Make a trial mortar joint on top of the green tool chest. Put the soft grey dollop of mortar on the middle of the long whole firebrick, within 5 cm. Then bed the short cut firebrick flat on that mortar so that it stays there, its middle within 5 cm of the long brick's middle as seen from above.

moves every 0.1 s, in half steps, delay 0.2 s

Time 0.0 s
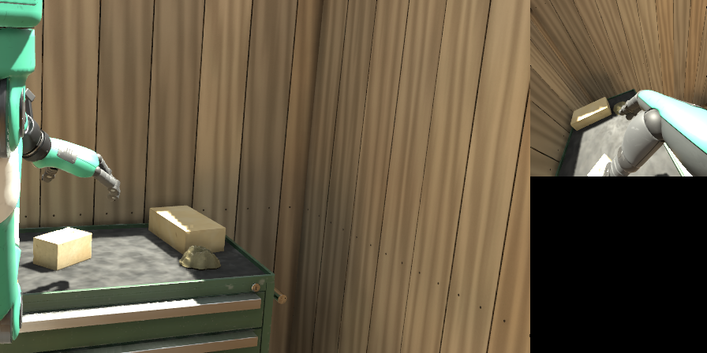C512 R409591627489566575599512504119t521486652i530630654m506630655

hold
R510504506498500499500
R527510513497500497500
R550520525493500495500
R568528534490500494500
R581532541488500491500
R586532543487498490500
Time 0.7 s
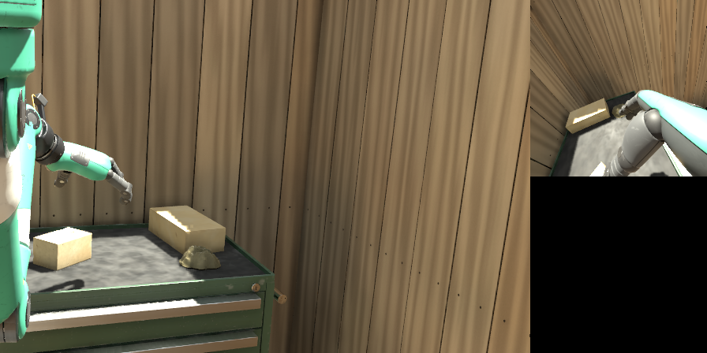C512 R418595631491569572599510504119t521486652i530630654m506630655

R590534545487500490500
R590536545487500490500
R588536544487500490500
R588536544488500491500
R588536544489500489500
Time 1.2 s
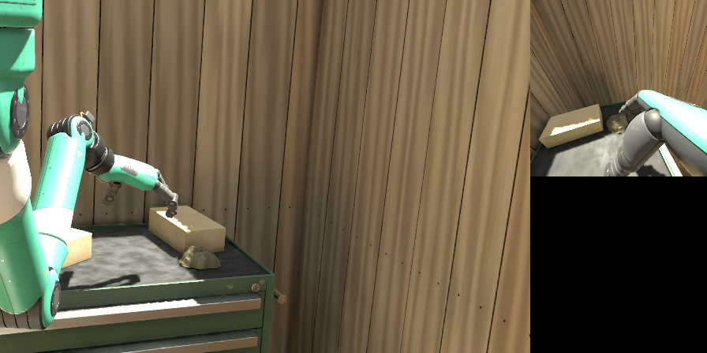C512 R444606644497579561600501504119t521486652i530630654m506630655

R588538544487500488500
R584542542487500490500
R581544541490500492500
R566542533492500493500
R549538524494500493500
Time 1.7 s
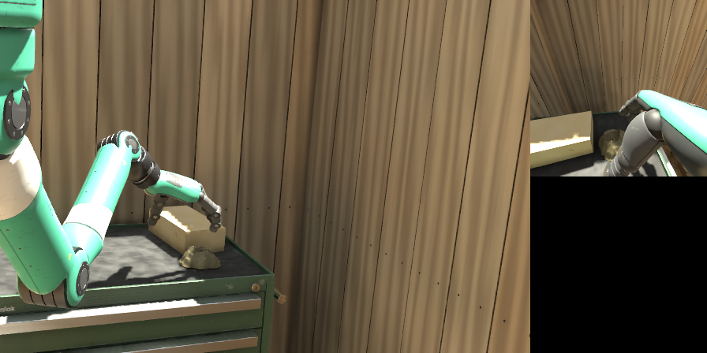C512 R466616655503586551600494505119t521486652i530630654m506630655

R526524515498500495500
R510510506
hold
hold
hold
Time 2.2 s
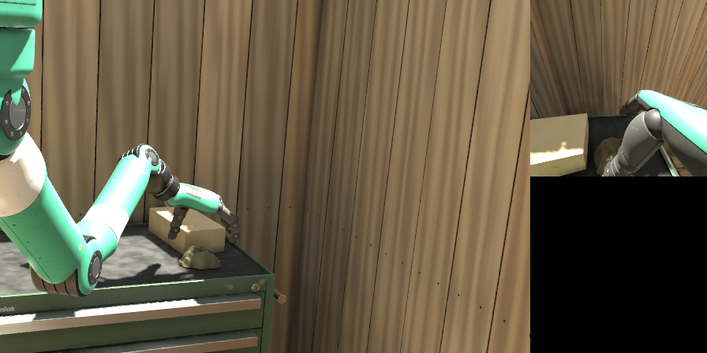C512 R475624659506588548599490505119t521486652i530630654m506630655

hold
R500520504t500503501i500497501m500497500
R500542506t500508501i500491501m500491500
R500552506t500512501i500489501m500488500
R499550508t500511500i500490500m500488500
R501546507t500506501i500498500m500499500
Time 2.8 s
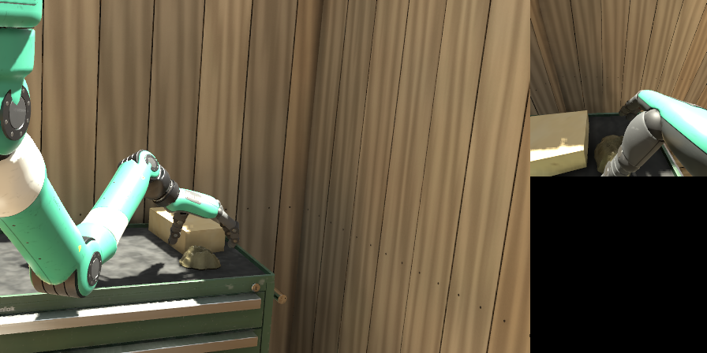C512 R475628660506588548599490505116t521490653i530625655m506627654

R500536504t500501500i500500499m500499500
R499518502t500504500i500499500m500499500
Rt500513500i500493501m500494500
Rt500522500i500487501m500492500
Rt499499500i500500499m500499500
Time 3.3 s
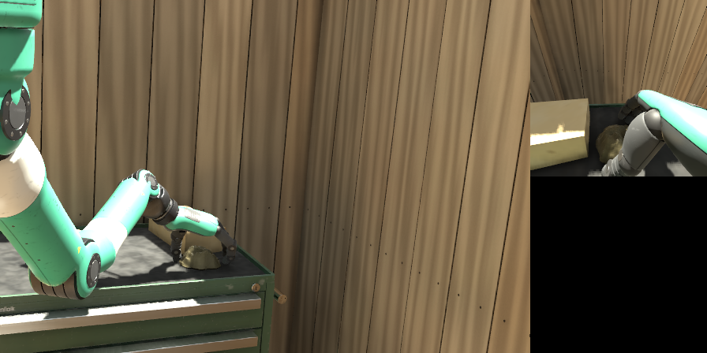C512 R475638661506588548599491505097t522500653i530617654m506618654

Rt498493500i500504499
Rt497488499
Rt497496499i500498500m500498500
Rt498507499i500491500m500492500
R500504500t498511500i500488500m500488500
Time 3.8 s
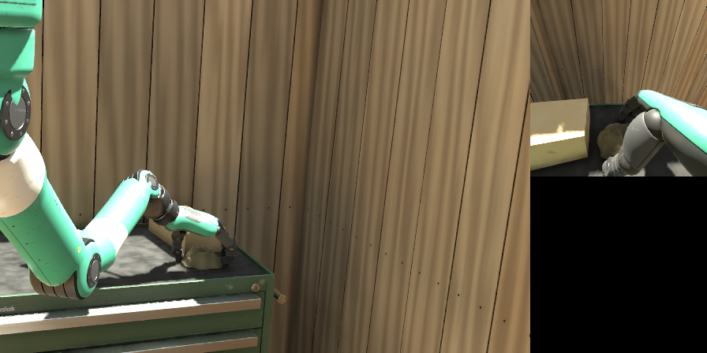C512 R475638661505587548599491505091t523503654i530614655m506614654

R501502498t498513500i500488500m500488500
Rt498512500i500488500m500488500
Rt498511500i500488500m500497500
Rt499498500i500488500m500502500
Rt499501500i500495500m500498500
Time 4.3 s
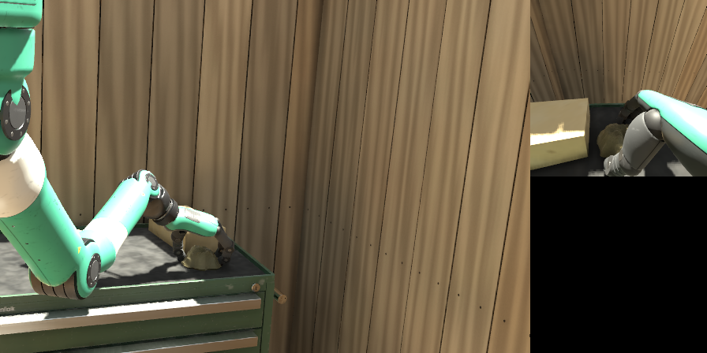C512 R475638661506587548599491505068t523512653i530598655m506602655

Rt499511499i500494499m500494499
Rt500522498i500489497m500490498
Rt501528497i499484497m500489498
Rt501526496i499484497m500489498
Rt500523496i499484497m500489499
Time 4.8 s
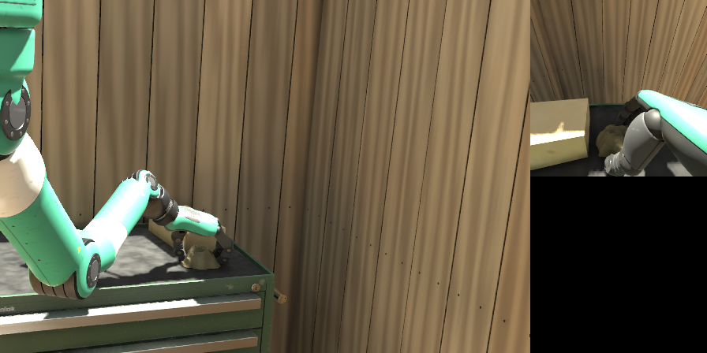C512 R475638661506588548599490505057t523517653i530591654m506598654

Rt501521496i500485497m500489499
Rt501520496i500485497m500489499
Rt501519496i500486497m500490498
Rt501520496i500486497m500490498
Rt501520495i499486497m500490498
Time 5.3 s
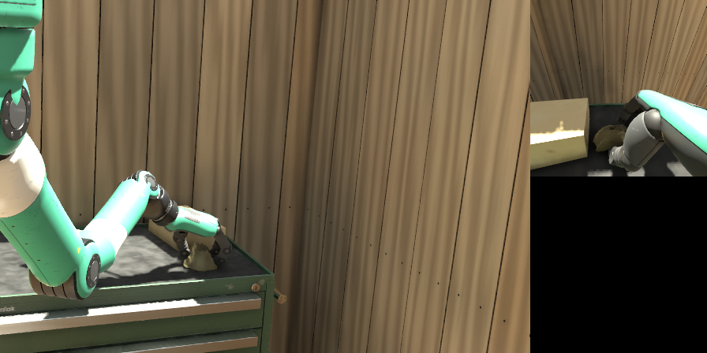C512 R475638661506588548599490505037t522529652i530583653m506590654

hold
R500500500t501516496
Rt501512498i500491498m501493499
Rt501509499i500493499m501494500
Rt500506499i500495499m500495500
Rt500505500i500496500
Rt500505499
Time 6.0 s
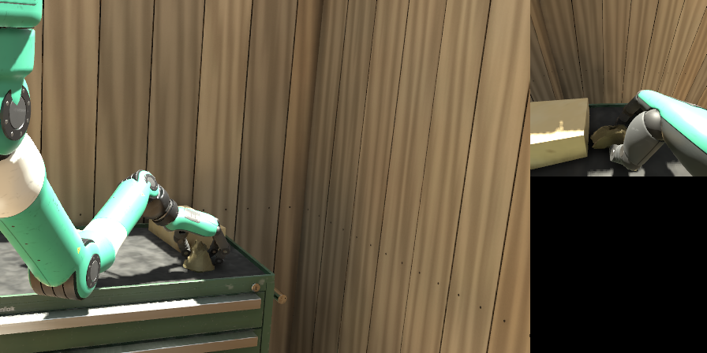C512 R475638661506588548599490505029t522532653i530578654m506584654

Rt500506499
Rt501508498i500495498m500495499
hold
R497498501i500495499
R497488501
R500474500
R502452501t500507499
R501436503t501508499
R498424506500498500500
